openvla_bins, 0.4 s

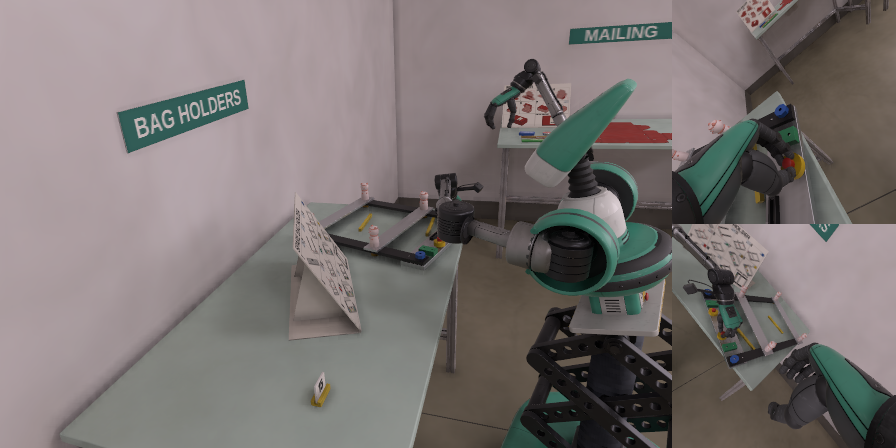R 618 -371 1775, 7 92 39, -100 6 4, 45, tips 15 17 124, 21 76 125, 4 76 125, -13 77 122, -28 79 109. L 431 -2 1718, 10 92 38, -34 39 -85, 7, tips 16 -33 124, 24 -56 125, 5 -55 124, -10 -43 56, -22 -42 51. Base. Camera 753, -8 -92 -39

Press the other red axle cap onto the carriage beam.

128 128 128 128 128 128 118 128 128 128 128 128 128 128 128 128 128 128 128 128 128 128 128 122 125 128 128 128 0 128 128 128 128 128 128 128 128 128 128 128 128 128 128 128 128 128 128
